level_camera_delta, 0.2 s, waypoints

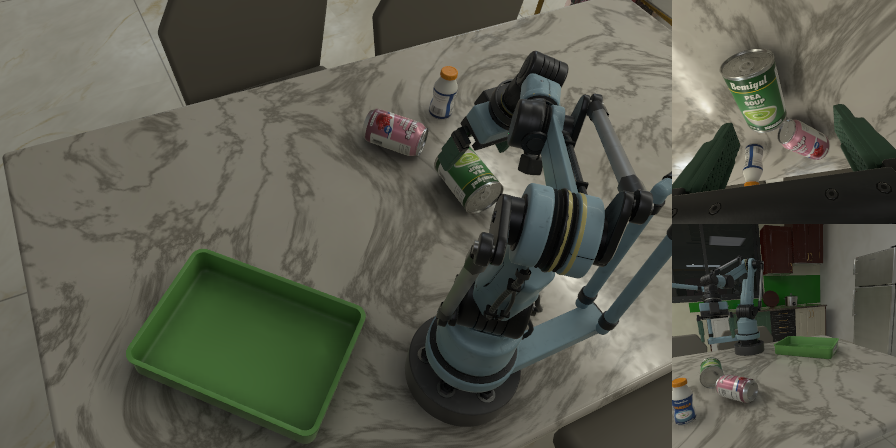R 246 677 683, -15 94 30, -90 -1 -43, 94. Camera 829, 3 79 62, 100 -4 0

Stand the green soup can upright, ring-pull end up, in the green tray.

R530530500514500505500
